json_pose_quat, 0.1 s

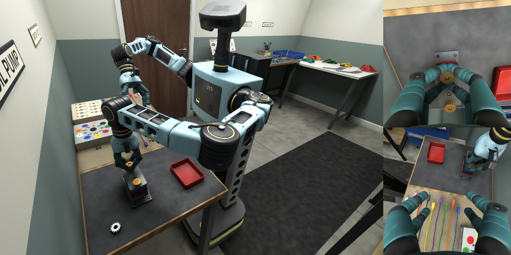R 407 -112 210, -1 58 -82, 97 19 12, 69, tips 19 -43 131, 19 43 131, -19 43 131, -19 -43 131. L 508 89 82, 0 1 -100, -100 8 0, 0, tips 19 6 130, 19 -6 130, -19 -6 131, -19 5 130. Base. Camera 570 584 546, -45 -71 -54, -86 51 5
{"right": {"position": [0.407, -0.112, 0.210], "rotation": [0.192, -0.593, -0.746, -0.235], "gripper": 0.069, "thumb": [0.019, -0.043, 0.131], "index": [0.019, 0.043, 0.131], "middle": [-0.019, 0.043, 0.131], "ring": [-0.019, -0.043, 0.131]}, "left": {"position": [0.508, 0.089, 0.082], "rotation": [0.001, -0.680, 0.734, 0.004], "gripper": 0.000, "thumb": [0.019, 0.006, 0.130], "index": [0.019, -0.006, 0.130], "middle": [-0.019, -0.006, 0.131], "ring": [-0.019, 0.005, 0.130]}, "base": [0.000, 0.000, 0.000]}

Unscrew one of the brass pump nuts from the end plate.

{"right": {"position": [0.406, -0.112, 0.210], "gripper": 0.070}, "left": {"position": [0.508, 0.089, 0.083], "rotation": [0.002, -0.892, 0.453, 0.003], "thumb": [0.018, -0.009, 0.123], "index": [0.019, 0.017, 0.118], "middle": [-0.019, 0.016, 0.118], "ring": [-0.019, -0.016, 0.118]}}
